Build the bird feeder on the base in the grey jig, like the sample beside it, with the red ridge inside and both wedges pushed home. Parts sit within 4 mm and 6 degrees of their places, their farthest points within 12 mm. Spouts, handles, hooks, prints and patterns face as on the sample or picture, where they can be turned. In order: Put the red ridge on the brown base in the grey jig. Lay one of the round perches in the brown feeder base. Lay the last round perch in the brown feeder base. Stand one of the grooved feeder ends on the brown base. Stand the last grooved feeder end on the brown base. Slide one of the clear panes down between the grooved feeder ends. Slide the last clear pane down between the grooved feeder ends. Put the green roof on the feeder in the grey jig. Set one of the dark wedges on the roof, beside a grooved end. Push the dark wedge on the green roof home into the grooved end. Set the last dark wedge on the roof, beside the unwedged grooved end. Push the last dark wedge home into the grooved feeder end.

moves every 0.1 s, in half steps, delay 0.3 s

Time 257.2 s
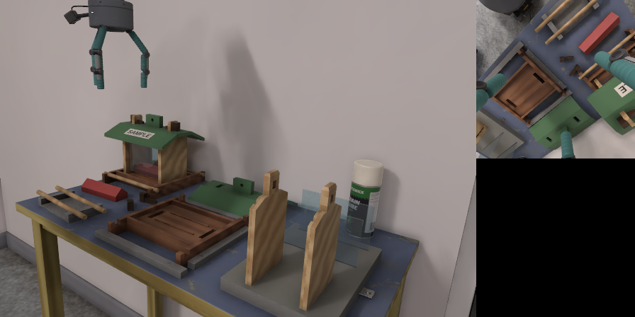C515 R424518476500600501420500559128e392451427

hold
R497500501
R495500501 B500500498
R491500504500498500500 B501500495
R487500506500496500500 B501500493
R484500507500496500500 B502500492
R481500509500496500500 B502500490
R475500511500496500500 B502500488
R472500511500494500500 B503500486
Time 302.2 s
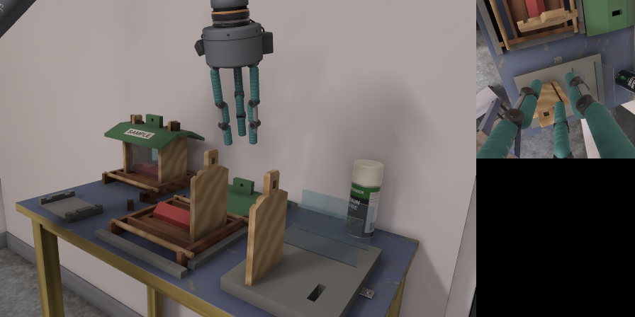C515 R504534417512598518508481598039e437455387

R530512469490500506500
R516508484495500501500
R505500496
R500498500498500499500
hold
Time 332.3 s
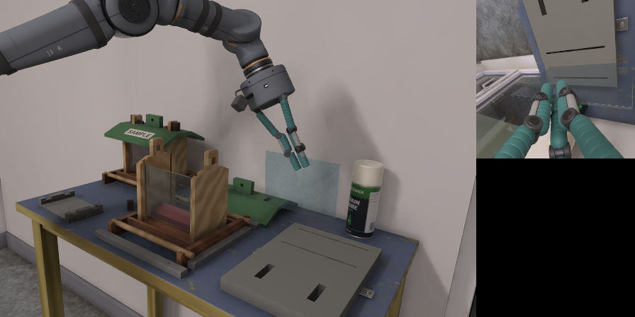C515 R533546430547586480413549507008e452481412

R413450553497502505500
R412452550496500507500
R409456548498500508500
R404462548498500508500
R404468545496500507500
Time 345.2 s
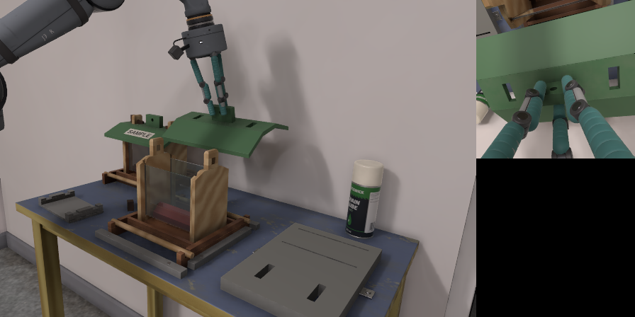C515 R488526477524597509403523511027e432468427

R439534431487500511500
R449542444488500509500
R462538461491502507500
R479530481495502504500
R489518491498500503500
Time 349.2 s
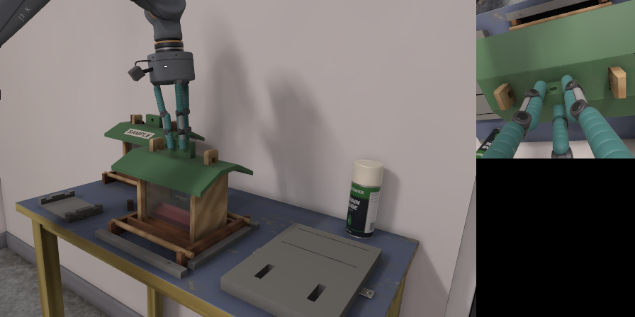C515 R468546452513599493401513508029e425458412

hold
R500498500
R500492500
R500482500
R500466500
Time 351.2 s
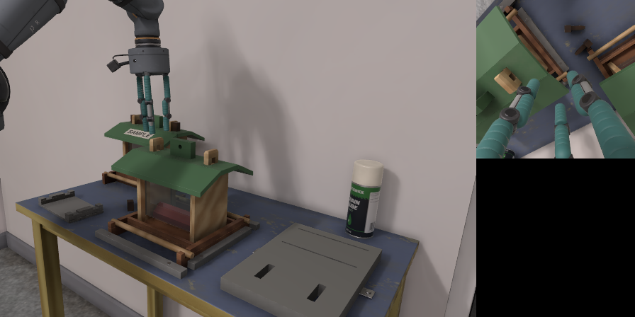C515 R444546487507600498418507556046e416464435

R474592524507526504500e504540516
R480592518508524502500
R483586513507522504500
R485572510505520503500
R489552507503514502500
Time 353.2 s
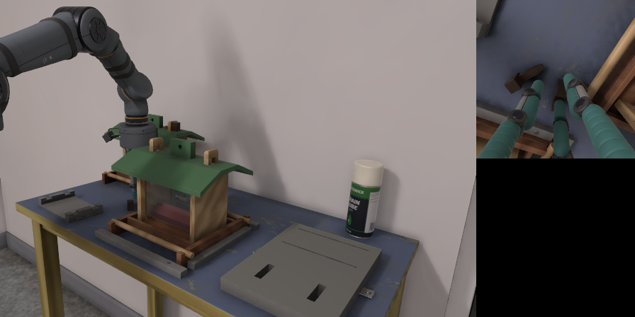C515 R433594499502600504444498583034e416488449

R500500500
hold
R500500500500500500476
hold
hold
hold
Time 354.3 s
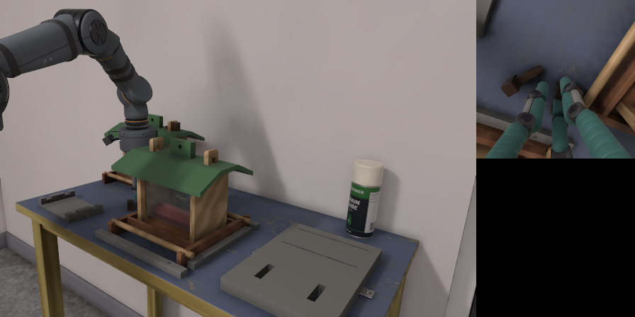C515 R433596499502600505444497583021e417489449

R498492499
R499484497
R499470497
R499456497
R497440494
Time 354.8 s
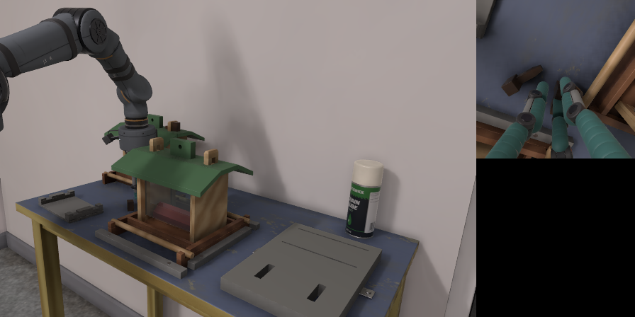C515 R432595499503600506444497583021e416488449

R493428489
R491416481497504501500
R486408476497506501500
R482404471500506500500
R481402465500506500500
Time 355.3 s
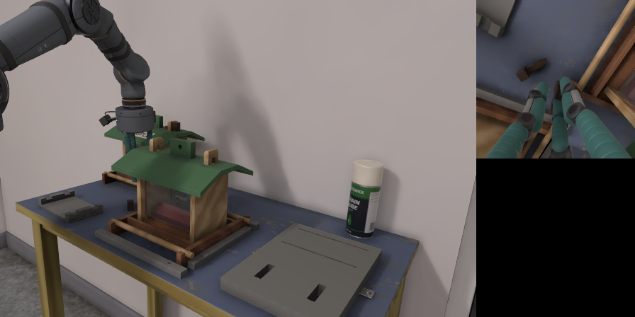C515 R431579497503600506445497583021e415479444

R486404461497508501500
R493412456497508501500
R509432450497510501500
R525454443497510501500
R536478442499510502500
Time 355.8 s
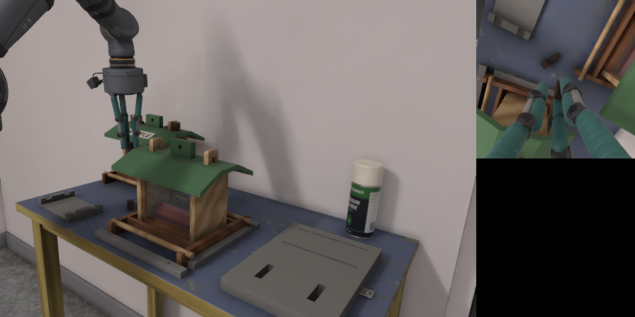C515 R428553487503600506450496587021e410462431

R537496452499508502500e519496460
R528504468500506500500
R518506485
R508504495
hold
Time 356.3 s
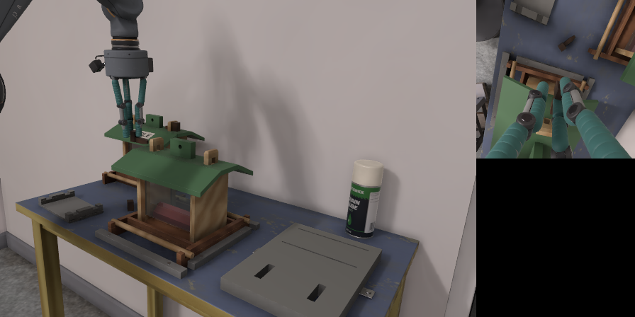C515 R435545474503600506458496590021e412455418

hold
hold
R503500499
R505502499
R511506497499500502500
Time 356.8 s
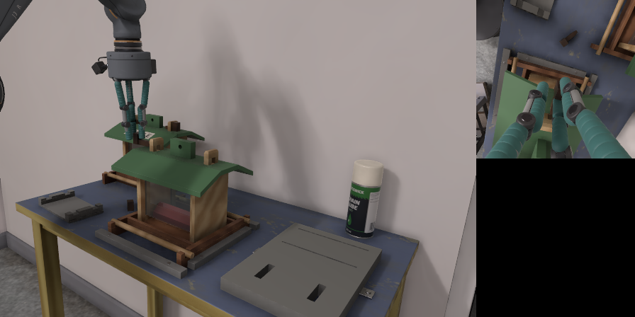C515 R436546472503600506458496591021e413455416

R512506495
R513504494
R513502494500498500500
R509502493
R505500496
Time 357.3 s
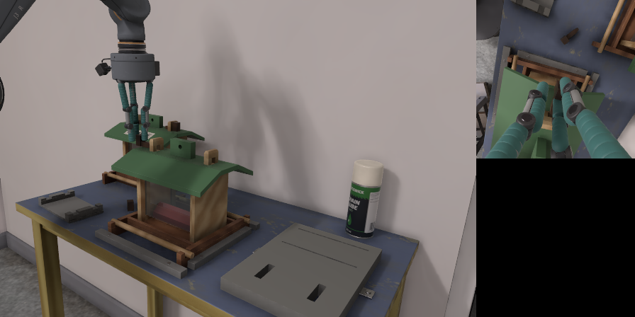C515 R439547472503600505458496591021e415456417

R504500498
hold
hold
R500500500500500500520
hold
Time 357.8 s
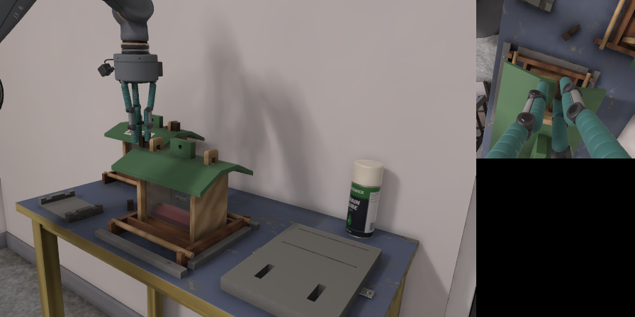C515 R441547470502600505457496590021e416456416

hold
hold
hold
hold
hold
R500494500
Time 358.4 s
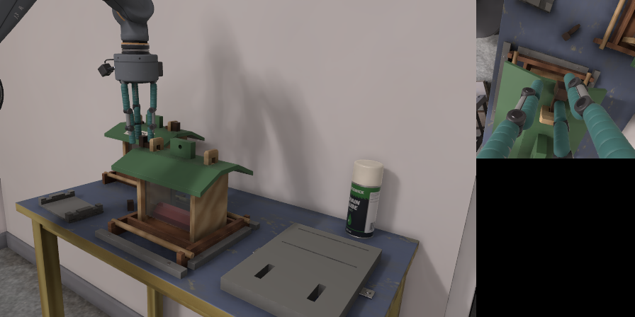C515 R441547470502600505457496590040e416456416

R500488500
R500482500
R500478500
R500480500
R500486500
R500492500
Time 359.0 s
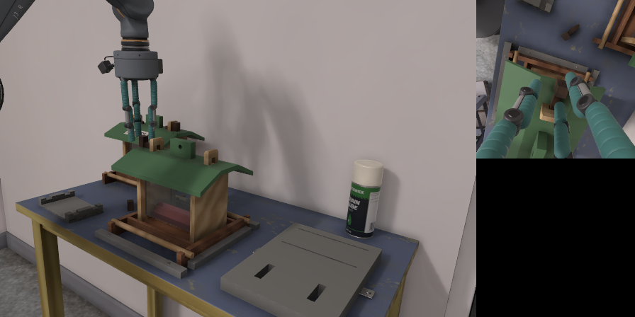C515 R441544470502600505458496590041e415455415

hold
R500500500
hold
R500500500500500500540
R501500498498500499540
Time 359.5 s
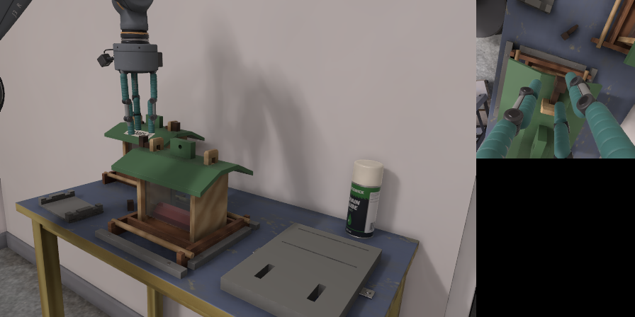C515 R441541470502600505457496590041e415454415

R501500494497502498540
R503502488495502497540
R505502484491500495533
R506502482490500494500
R506502482491500492500
R503504483492500493500
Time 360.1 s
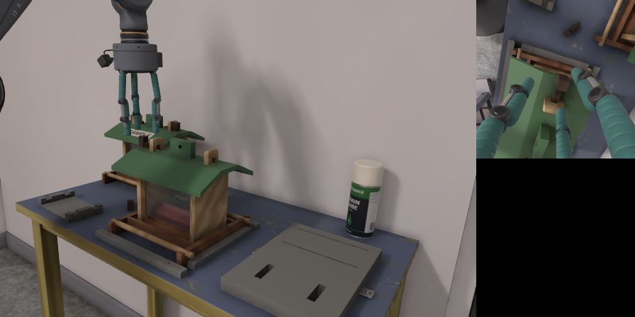C515 R441541468504600502458500591070e414454415

R504508486493500496500
R503516490495502497500
R503522495
R502522497
R502520497
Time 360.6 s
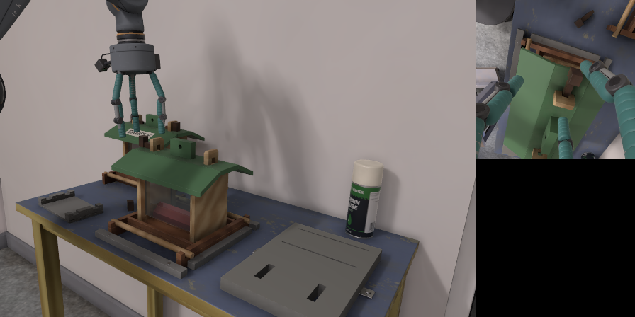C515 R442542464509599495458508591090e413454416

R501516498
R502512501
hold
hold
hold
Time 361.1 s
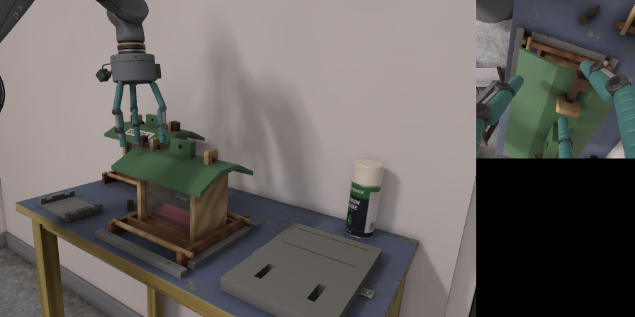C515 R443548463510599494459510591090e414456417

R501498503498498499460
R501498505498498496460
R503498506496500495460
R508498502495500492460
R512498500495500492460
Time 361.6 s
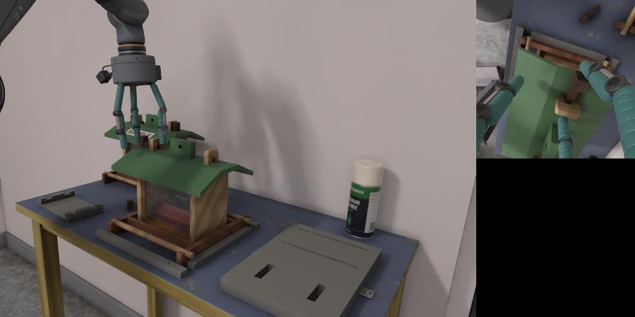C515 R443548464511599493459510590086e414456418

R511498497495500492460
R508500498495500492460
R506500497496500495460
R504500498496500495460
R505502496494500494460
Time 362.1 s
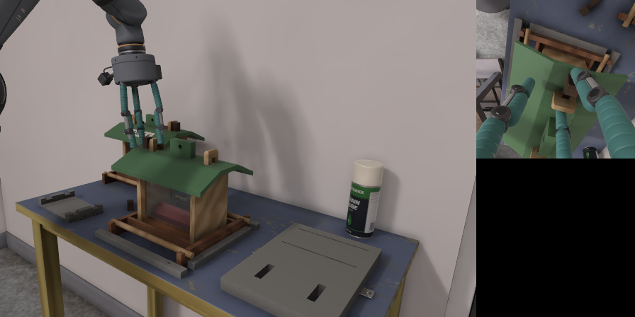C515 R446548464517598489460517590052e413457421

R504502498494500494460
R504502498496500495461
R504502498498500496500
R504502498498500496500
hold
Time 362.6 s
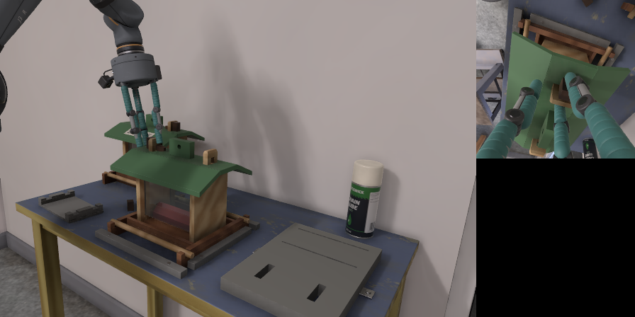C515 R447548464522597486460522589039e412457423

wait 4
R504500498498500496514
hold
hold
hold
R499500502
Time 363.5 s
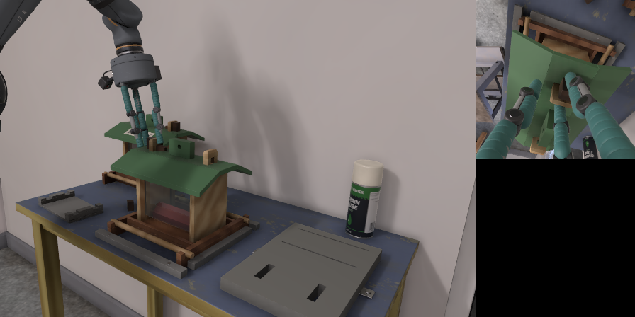C515 R448548464523596485460524589045e412457423

R498494503
R496484502
R492468505
R489456507499500502500
R483454513498496503500
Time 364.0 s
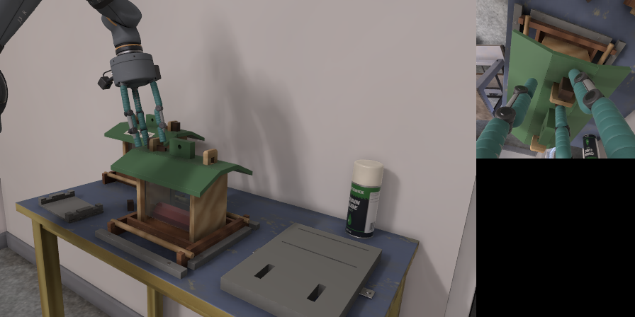C515 R447547464524596484461524589053e412457424

R479458516500490504500
R477472519499482506500
R474492520498476511500
R470514524497472512500
R468530523499468513500
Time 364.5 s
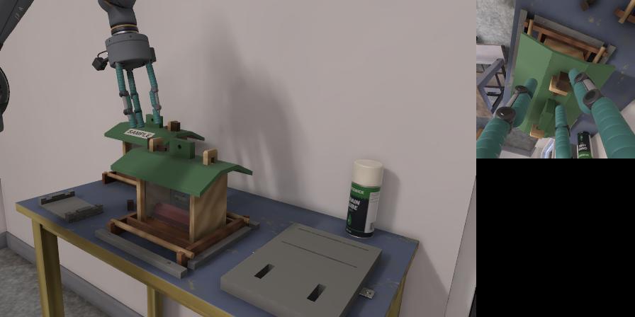C515 R443536467522596486455523586053e409455423

R465542524500464512500
R466550522502464513500
R469560521502466513500
R475568522502466513500
R481576524504464514500
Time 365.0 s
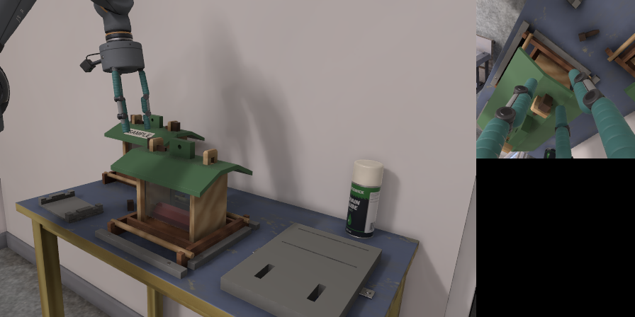C515 R434542473516598490430518569053e408456426

R488582523505464512500
R495590525506466510500
R497592524506466510500
R499586521506468510500
R500574519507474509500e520544517
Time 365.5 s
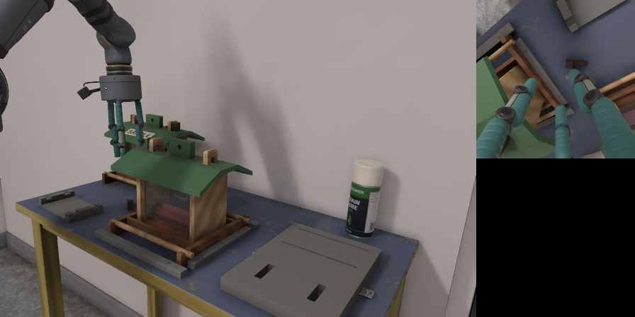C515 R429563480507600495409509542053e410463432

R502552513506482506500e517538507
R500530507503488502500e507522504
R500514504502494501500
hold
hold
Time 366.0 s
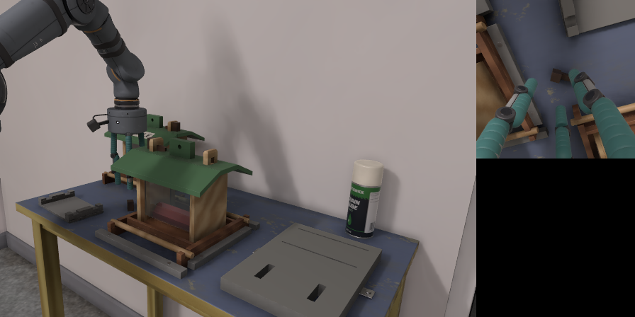C515 R429583484501600499402501518053e415475439

hold
hold
hold
R500510500500500500481
R500524500
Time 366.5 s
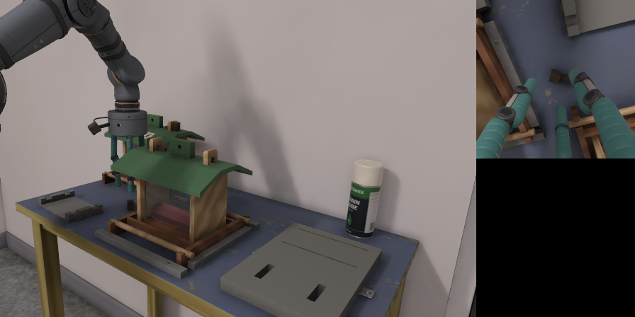C515 R429583485500600500402500517053e415476439

R500540500
R500550500502502501500
R501550498
R501540498
R498526499
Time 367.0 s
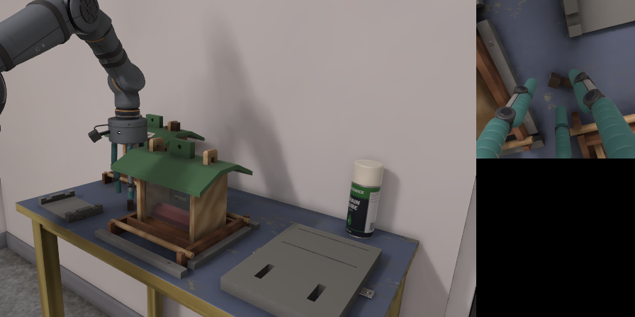C515 R429589485500600499402500517053e415479441

R499516502
R500508500
hold
hold
hold
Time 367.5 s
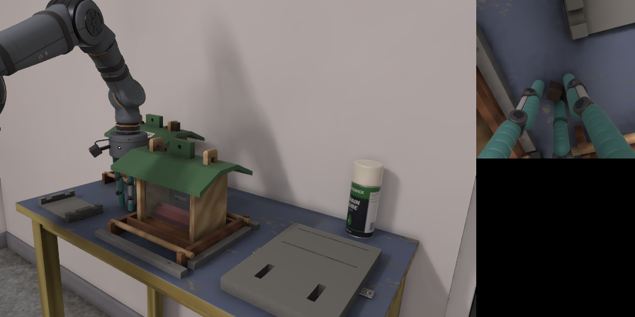C515 R429598485500600500402500518034e417484443

R500500500500500500476
hold
hold
hold
hold
hold
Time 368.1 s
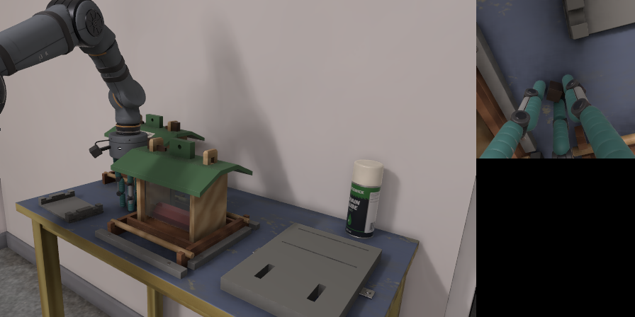C515 R429598485500600500402500518026e417485443

hold
hold
R500498500
R500492500
R500484500
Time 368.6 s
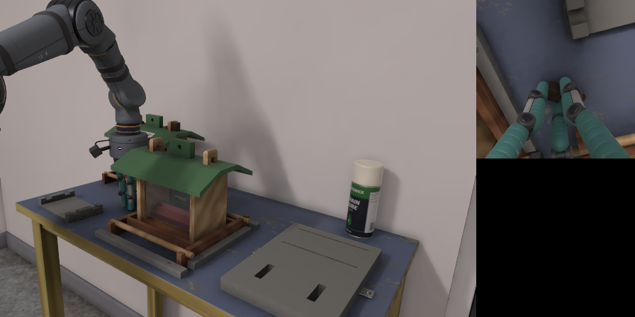C515 R429598485500600500402500518020e417485443

R500470500
R500454500
R503438502500498500500
R509426505500496500500
R517414510498494499500
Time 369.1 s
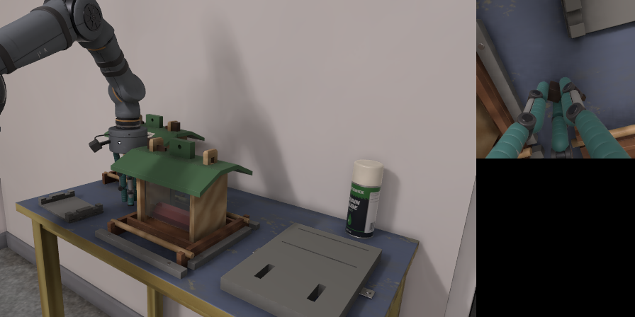C515 R429593485500600501402500518019e416482442

R526406515498492499500
R529402517500492500500
R533402519499490502500
R537404512497488501500
R540412503498488499500
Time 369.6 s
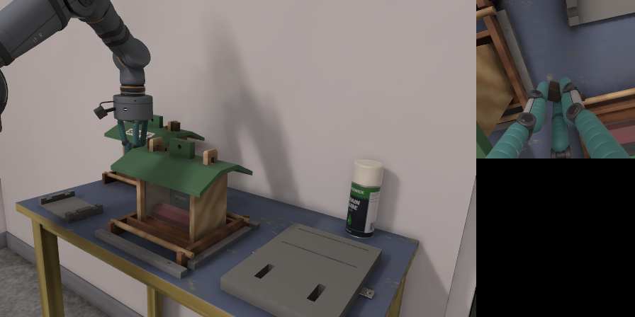C515 R434567488500600501401500512019e416470436

R549426485500488500500
R557440462500488500500
R567456442500486500500
R572468429500486500500
R574472423500486500500
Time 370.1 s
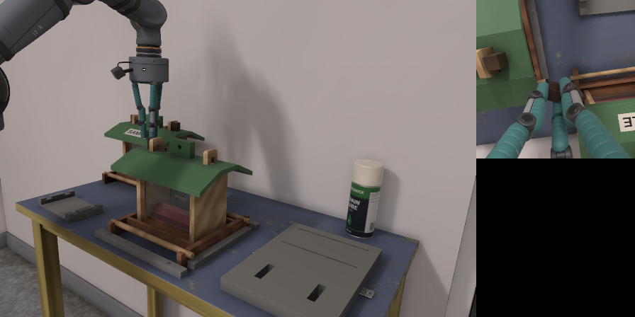C515 R444547487500600501400500502019e418466435

R574472423498486499500
R572472422498486499500
R571472423500486500500
R574470423500484500500
R574472423499486502500
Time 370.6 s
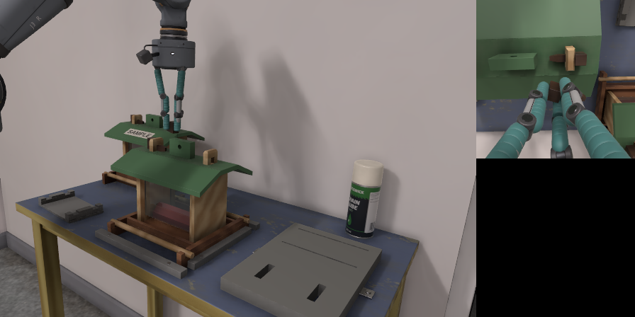C515 R464538467500600501401500488019e426461422

R571478423498486499500
R569484427498484499500
R566502432500484500500
R563526440500484500500
R557552450500484500500
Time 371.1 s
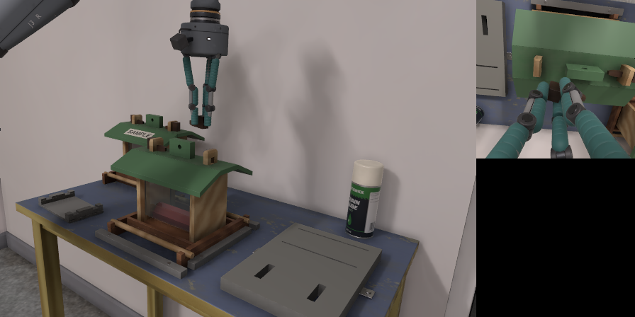C515 R485530444500600501404501473019e438462409

R547566460501486498500
R532564473501488498500
R519550483499490497500
R506532494
R497516501
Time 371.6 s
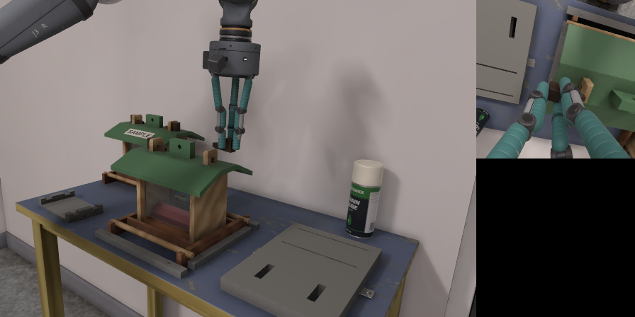C515 R499543431499600501408500460019e448469402

R496504502
hold
hold
hold
R498502503500498500500
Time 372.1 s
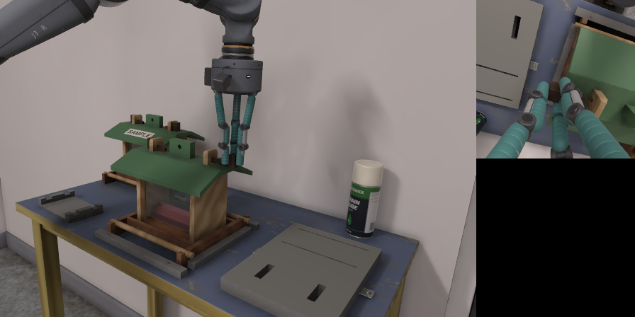C515 R499548431501600501409501458019e448469402

R497504505
R494506510
R493506512498498499500
R490504513
R488502512
R490502508
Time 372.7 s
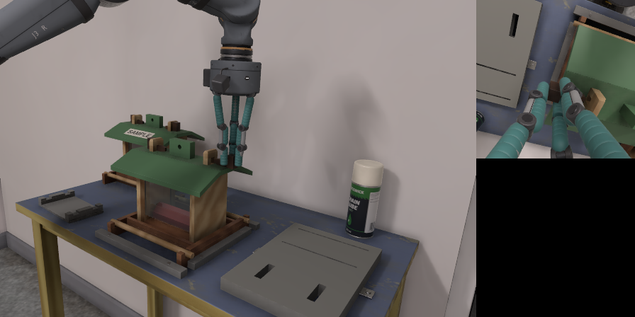C515 R498549432501600500410501457019e447469403

R494502503
hold
hold
R500502500500500500540
R500502500500500500540
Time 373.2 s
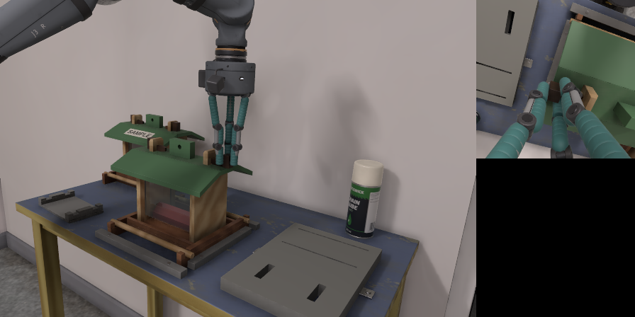C515 R496549434501600500410501457019e446468404

R500502500500500500540
R502502501498500499540
R502500501498500499540
R500498500500500500540
R500500500500500500540
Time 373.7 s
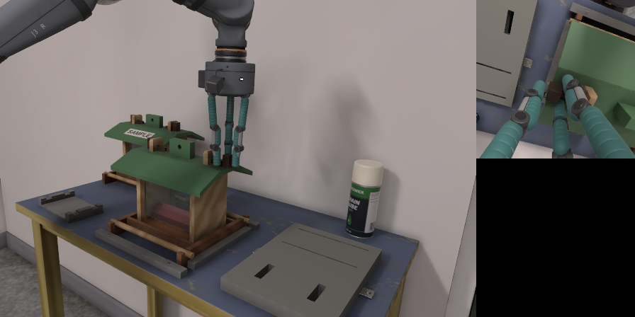C515 R496549434501600500410501457034e446468404

R500500500500500500534
R500500500
hold
hold
hold
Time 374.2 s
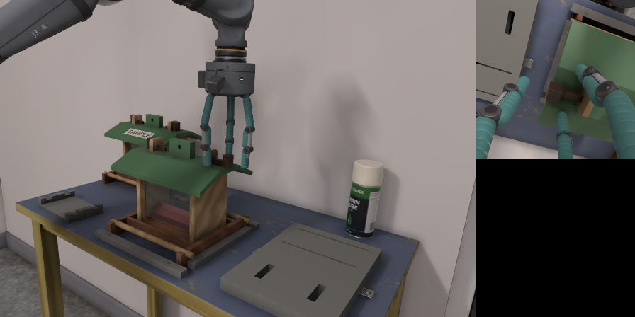C515 R496549434501600500410501457079e446468404

R499500502500502500500
R497500505503504502500
R491498511504508505500
R488498516505516508500
R486498524506522510500
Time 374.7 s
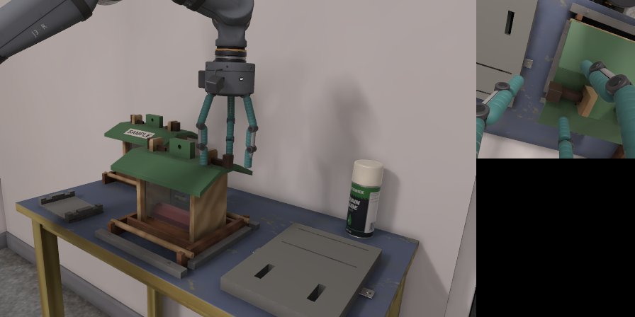C515 R496549435501600500410501457090e446468404

R490500524506530510500
R497500524504538509500
R502500520502540508500
R509500517499540506500
R510502511498536503500
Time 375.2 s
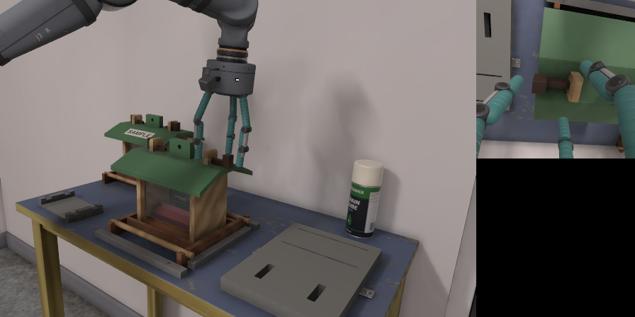C515 R493549440494600505403495477090e448470406

R510502506499528502500
R508500502499516502500
hold
hold
hold
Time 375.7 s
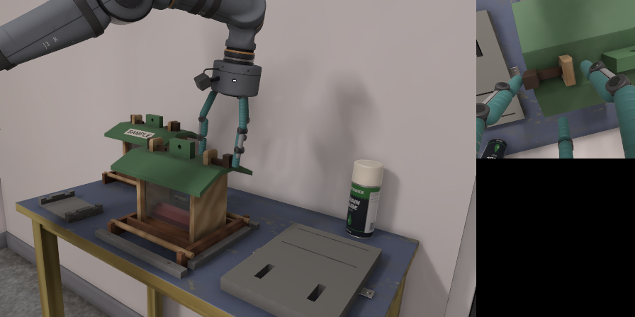C515 R496549443491599507401490509090e451475409

R498496496502498501460
R498494492503498502460
R494496494504498505460
R491498499506498506460
R489500503505500508460
